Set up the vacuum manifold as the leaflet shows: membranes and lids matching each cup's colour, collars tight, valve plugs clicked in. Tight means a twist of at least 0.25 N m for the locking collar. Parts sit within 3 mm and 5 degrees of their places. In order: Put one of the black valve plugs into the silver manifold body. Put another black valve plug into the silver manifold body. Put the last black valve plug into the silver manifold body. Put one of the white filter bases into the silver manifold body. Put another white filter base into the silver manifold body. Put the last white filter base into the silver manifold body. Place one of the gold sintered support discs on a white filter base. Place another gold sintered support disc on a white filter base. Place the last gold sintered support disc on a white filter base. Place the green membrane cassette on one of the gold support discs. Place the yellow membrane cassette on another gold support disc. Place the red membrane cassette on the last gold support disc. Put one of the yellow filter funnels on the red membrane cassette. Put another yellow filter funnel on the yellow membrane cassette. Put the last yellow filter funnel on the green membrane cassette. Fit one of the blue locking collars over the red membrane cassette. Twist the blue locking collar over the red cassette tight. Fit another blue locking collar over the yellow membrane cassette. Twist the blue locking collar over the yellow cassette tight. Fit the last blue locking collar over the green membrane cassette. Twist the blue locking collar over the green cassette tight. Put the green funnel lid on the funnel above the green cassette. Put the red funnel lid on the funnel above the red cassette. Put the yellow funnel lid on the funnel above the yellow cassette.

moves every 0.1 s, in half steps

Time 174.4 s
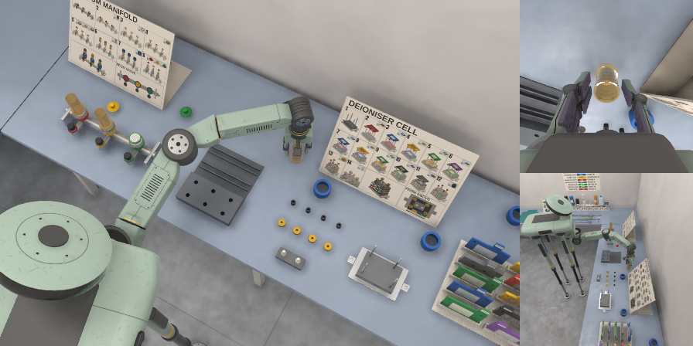C567 R522924453500600500600500491052e435868428

hold
hold
hold
hold
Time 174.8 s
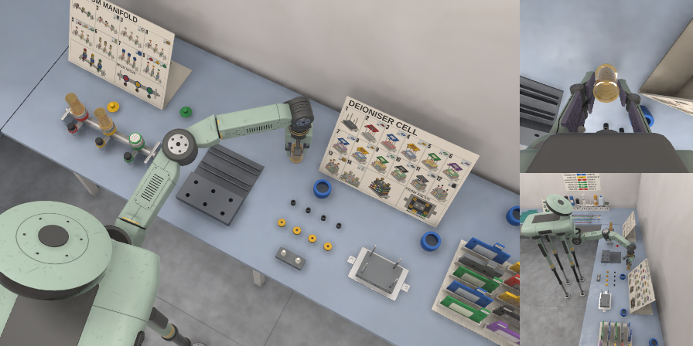C567 R522924453500600500600500491037e435867428

hold
R500500500500500500494
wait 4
R500490500
R496474500
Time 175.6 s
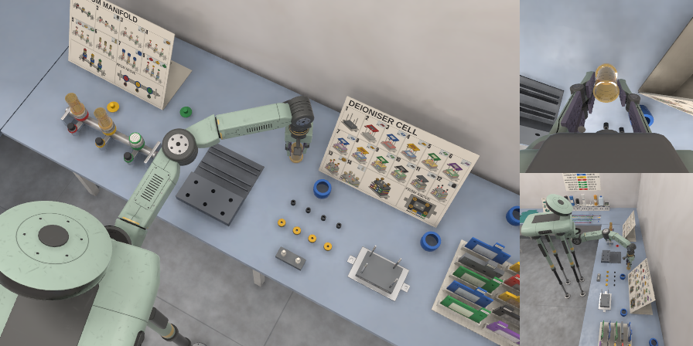C567 R522923453500600500600500491036e435867428

R478454500
R456442502
R431438506
R416444506e415456521
